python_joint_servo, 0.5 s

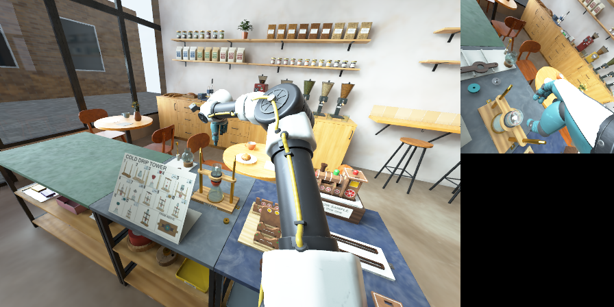R joints -26 132 68 108 -47 50, 520 -669 1130, 0 -3 -100, 62 -78 3, 43, tips 15 18 124, 24 75 125, 6 75 125, -10 40 66, -21 39 59. Torso joints 285. Base. Head -57 23. Camera 83 -84 1416, 46 -77 -43, -84 -54 7
arm.servo_j([-0.446, 2.307, 1.184, 1.887, -0.820, 0.869])
arm.gripper.move(0.043)
arm.move_thumb(0.015, 0.018, 0.124)
arm.move_index(0.024, 0.075, 0.125)
arm.move_middle(0.006, 0.075, 0.125)
arm.move_ring(-0.010, 0.040, 0.066)
arm.move_little(-0.021, 0.039, 0.059)
torso.move(0.285)
base.move(0.000, 0.000, 0.000)
head.move(-1.000, 0.398)

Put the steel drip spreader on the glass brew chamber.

arm.servo_j([-0.448, 2.308, 1.183, 1.890, -0.820, 0.867])
arm.gripper.move(0.042)
arm.move_little(-0.022, 0.039, 0.059)
base.move(0.081, -0.003, -0.035)
head.move(-0.998, 0.399)
